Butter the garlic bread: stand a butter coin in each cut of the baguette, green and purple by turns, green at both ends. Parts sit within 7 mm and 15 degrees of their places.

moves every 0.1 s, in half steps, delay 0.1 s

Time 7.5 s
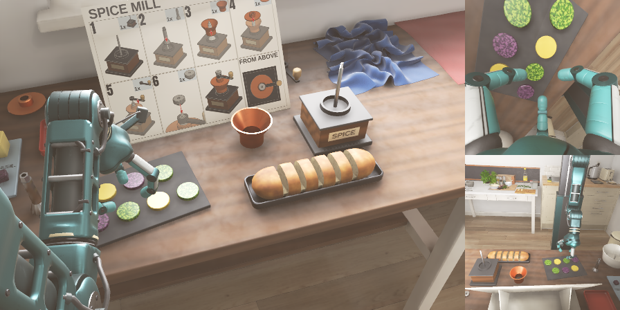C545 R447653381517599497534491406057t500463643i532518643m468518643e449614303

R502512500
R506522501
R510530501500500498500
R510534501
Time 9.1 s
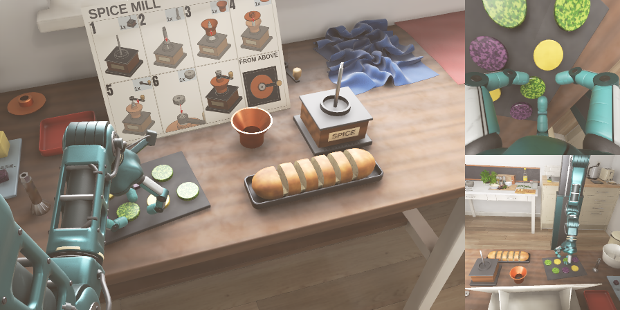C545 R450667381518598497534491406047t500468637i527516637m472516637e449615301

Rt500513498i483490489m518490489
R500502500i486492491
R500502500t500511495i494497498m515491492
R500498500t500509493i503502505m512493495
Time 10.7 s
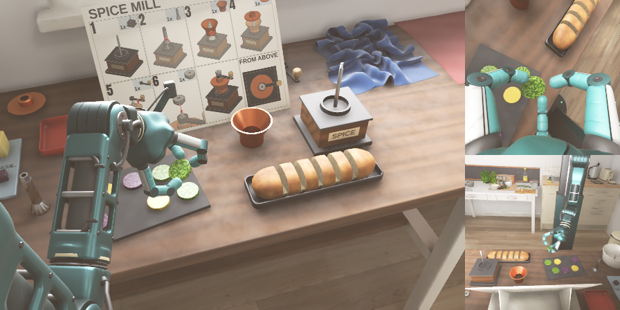C545 R479642388554582521540497408041t500467638i519511633m472516638e451615297

R610476525508496467500i501500500m507495496
R610480525506496467500
R610486525504496469500t500505498i501501501m507495497
R612488525500496472500m507495497
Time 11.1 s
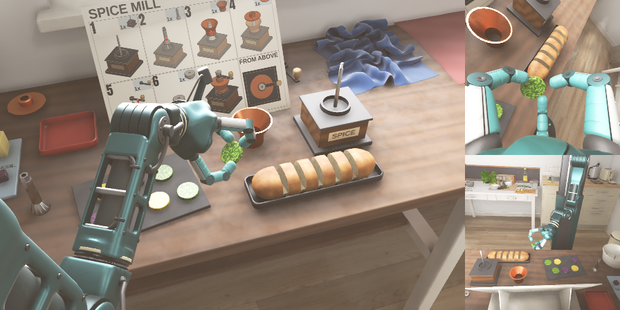C545 R502637393571566526541493409042t500467638i519511633m472516638e453615300

R612492525498496472500m507494496
R613496527496494474500m507494496
R613500527493494477500m507494496
R610504525491494477500m506494496
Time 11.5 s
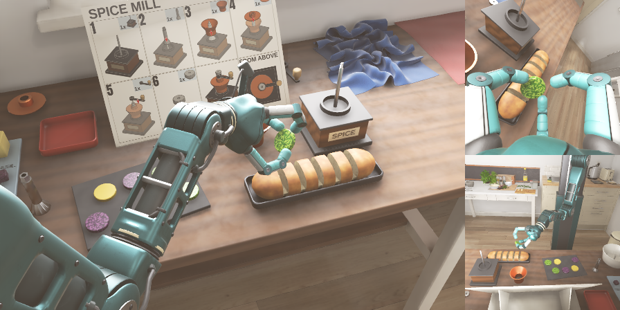C545 R525634398581551528542484411042t500467638i520511634m473516638e459613307

R606508526489494479500m506494496
R594514523488492484500m506494497
R582518521488492487500m506494497
R563522516490494489500m506494497
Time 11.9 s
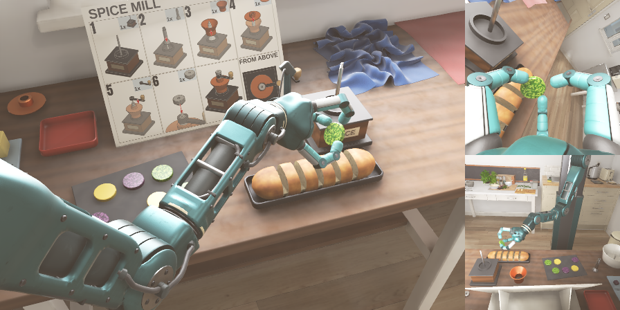C545 R548635403587541528542471414042t500467638i520511634m473516638e469608316

R546522512493496493500m506494497
R529522508494498497500m506494497
R517518506m506494497
R508514503m506494497
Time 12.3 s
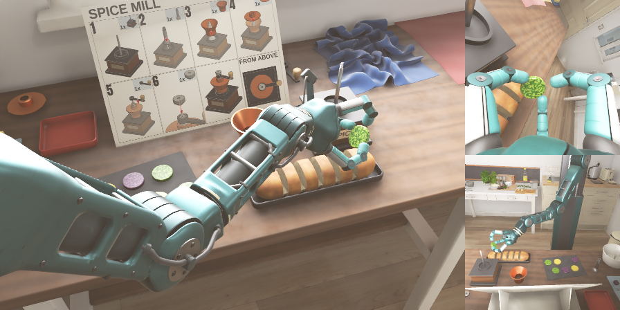C545 R558640406588537529542463417042t500467638i520511634m473516638e476604322

R502510500m506494497
R500506500m506494497
Rm506494497
Rm506494497
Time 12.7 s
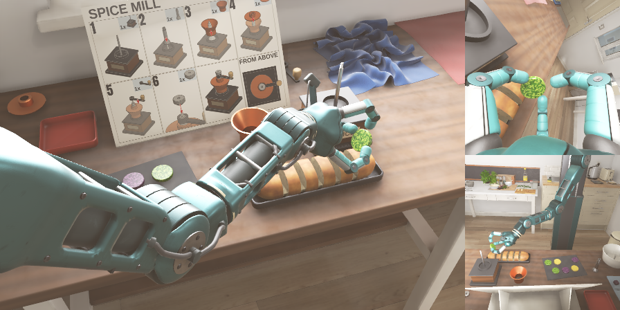C545 R559642406588538528542463418042t500467638i520511634m473516638e477603323

Rm505494497
Rm505494497
Rm505494497
R500502498m505494497
R497512496m505494497
R497522496502500498500m505494497
R498522498m505494497
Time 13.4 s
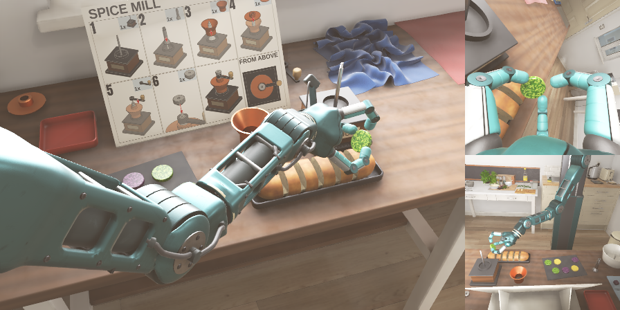C545 R559643406588538528543463418042t500467638i520511634m473516638e477603323

R498518500m505494497
R498516502m505494497
R498518502m505494497
R498514502m505494497
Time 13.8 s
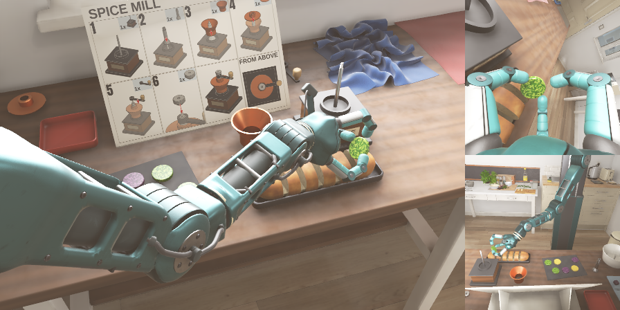C545 R559647406589537529542463417042t500467638i520511634m473516638e477603324

R496510501m505494497
R492506497m505494497
R490504497500500502500m505494497
R488504498499500506500m505494497
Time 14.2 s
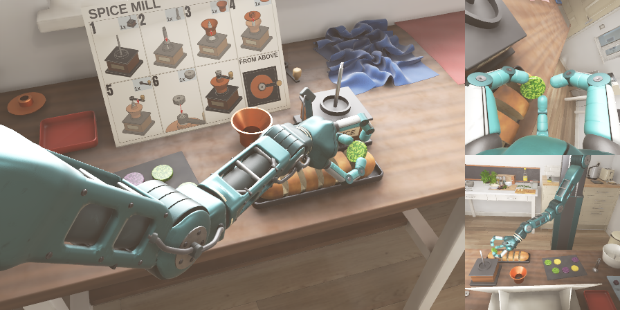C545 R558650406589537529542463417042t500467638i520511634m473516638e477603324

R490508497497498510500m505494497
R494512499494498517500m505494497
R500516502493498523500m505494497
R503514504493498525500m505494497
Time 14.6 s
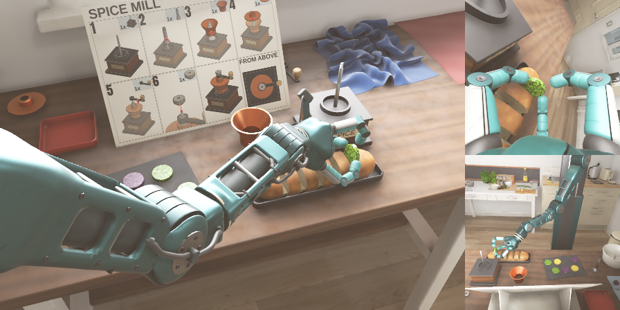C545 R556651406585543529545464418042t500467638i520511634m473516638e477603323

R504512501493496525500m505494497
R502510502493496523500m505494497
R504506501495498519500t500504498m504495498
R502504502498500512500t500501499m501498499
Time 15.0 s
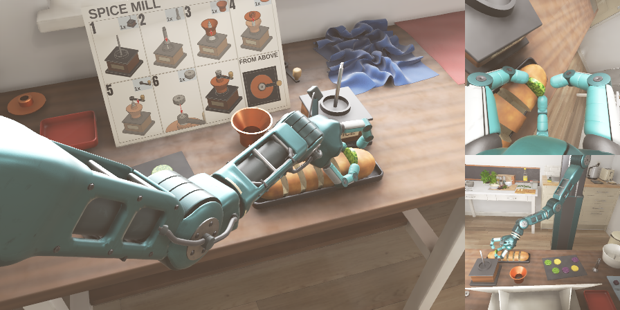C545 R556654406576558528553469421042t500467638i520511634m473516638e481600326

R500500500499500508500t500499501m500500501
R500498500499500504500i501501500m499501502
R500494500499500504500t500498504i502501500m497501504
Rt500498504i503502500m497502505
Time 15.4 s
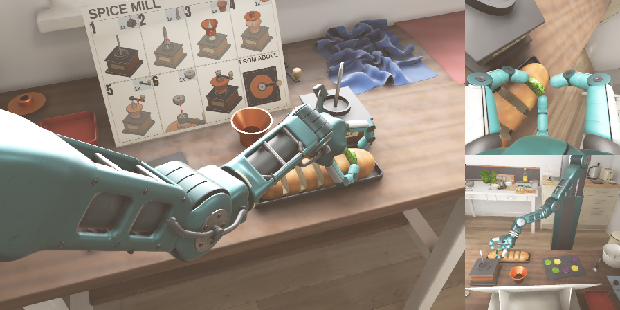C545 R556655406572564527555471422043t500466639i520511634m473516638e483598327

Rt500496506i506504502m495503507
Rt500499501i510506508m497502503
Rt500498501i509505508m499501500
Rt500500499
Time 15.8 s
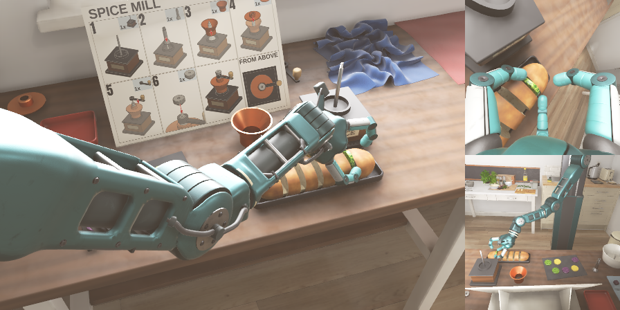C545 R556654406571565527555472422053t500462644i526515637m467519645e484598327

R500498500i503502503
R500492500t500501499
R498482500
R490470497
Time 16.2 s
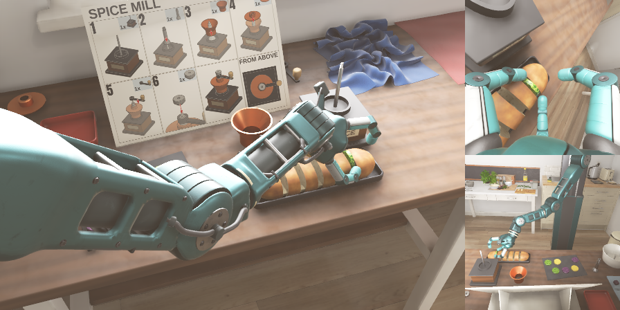C545 R556654406571565527555472422058t500463643i532519643m468519643e483598327

R473462494504500501500t500499501
R447462485506498503500
R425466480509498505500
R406472475511498507500
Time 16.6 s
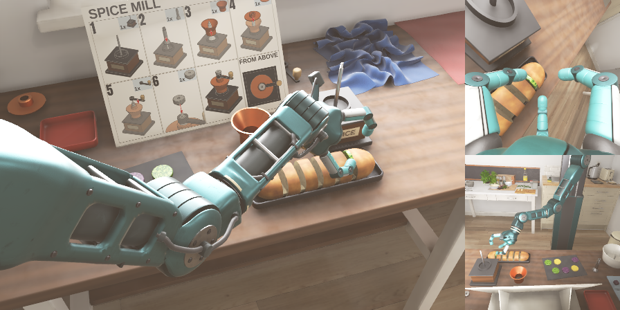C545 R551647405570565529556474421058t500463643i532519643m468519643e479602323

R397478474511498509500
R394484474507498509500
R394488474505498509500
R394492474504498512500
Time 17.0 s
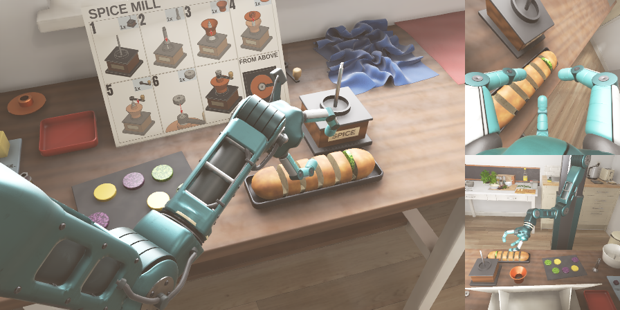C545 R531642400566567534559483421058t500462644i532519643m468519643e467610312

R394494474502496512500
R392494475498496512500
R392498475496496515500
R394500474494496515500
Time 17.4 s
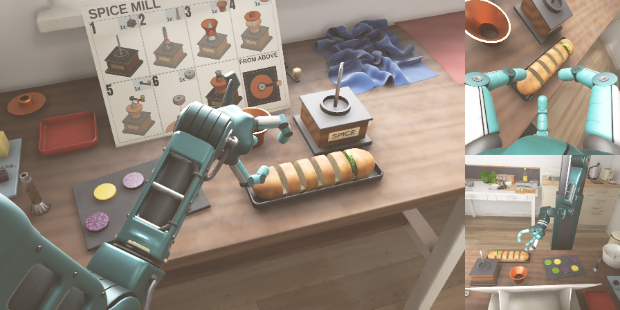C545 R509640394560571537562488422058t500462644i532519643m468519643e457614302

R394502474492496515500
R394504476490496517500
R394506476489498520500
R394510476487498520500
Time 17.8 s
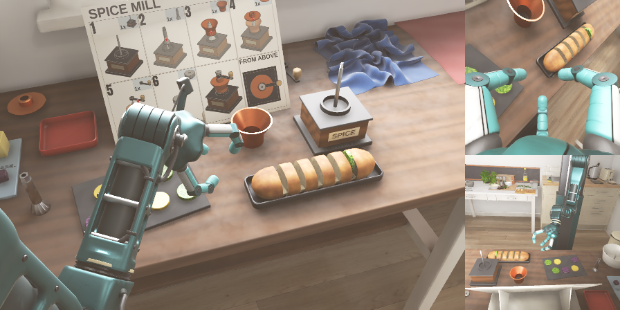C545 R486641389551579534565491424058t500462644i532519643m468519643e452615296

R394512478485496520500
R396514478481496521500
R396518478479496521500
R402520479479498523500
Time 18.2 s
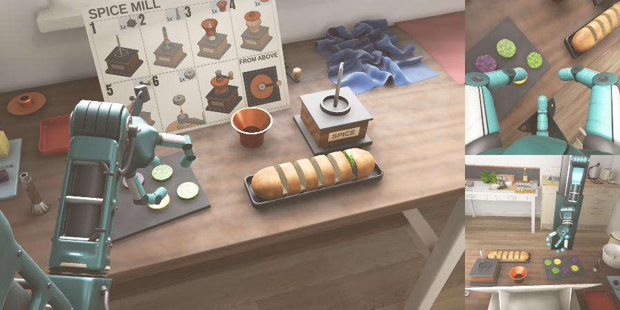C545 R464643384539588526567492426058t500462644i532519643m468519643e450615294

R409524482479498523500
R421528485481498521500
R434530487482498517500
R450530489484498514500
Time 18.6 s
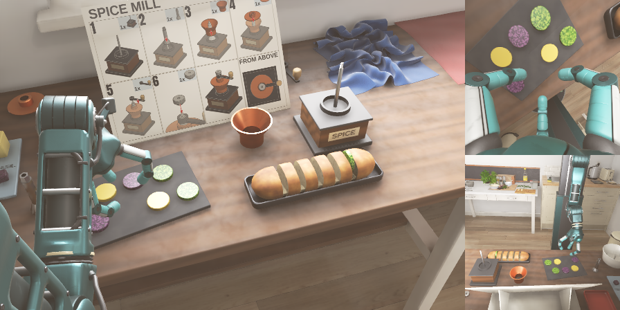C545 R445648380525596513570492429058t500462644i532519643m468519643e449615298

R465528493487500512500
R479524495
R490520497499500504500
R496514499
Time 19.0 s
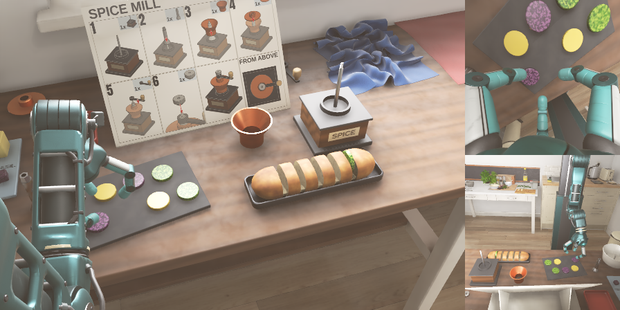C545 R437654378518598505570491429058t500462644i532519643m468519643e448615300

R498508500
R500504500
R500502500
hold
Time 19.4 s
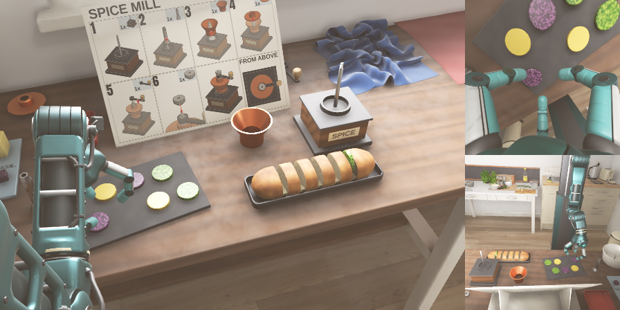C545 R436656377517599505571492430058t500462644i532519643m468519643e448615299

hold
R500514500
R500530498
R500536498
R500530498
